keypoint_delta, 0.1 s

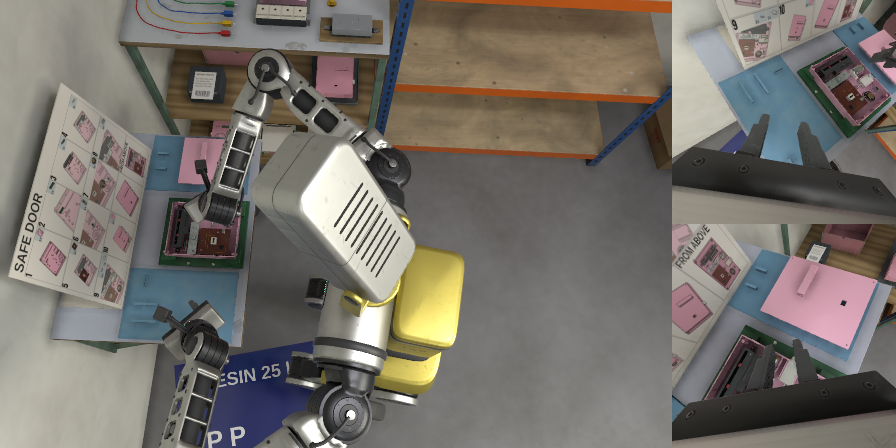R -283 1142 496, -35 80 48, 81 0 59, 25. L -293 1103 203, -44 77 47, 73 0 68, 40. Base. Camera 1204, 3 94 35, 100 -3 0

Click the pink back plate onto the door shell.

R506499515487500478478500490 L500500500 B500500500
